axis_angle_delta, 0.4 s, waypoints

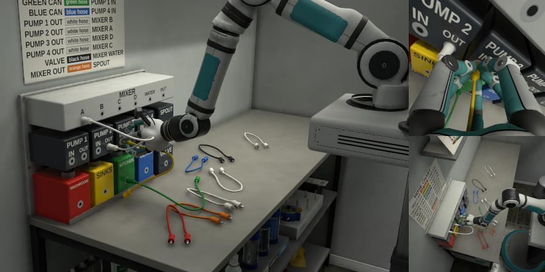R 752 98 196, 93 -2 -36, -14 -95 -29, 16, tips 0 -15 144, 14 -4 144, 8 11 144, -11 16 146, -17 -7 145. Base. Camera -115 1213 641, 46 -84 -29, -87 -49 3

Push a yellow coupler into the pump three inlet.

position: 0.1 -0.1 0.0; rotation: -0.01 -0.79 0.61 0.8; gripper: 0.0; thumb: 0.0 0.9 -0.5; index: -1.1 0.3 -0.7; middle: -0.7 -1.0 -0.8; ring: 0.9 -1.3 -0.9; little: 1.6 0.6 -0.9
base: 0.0 0.0 0.0
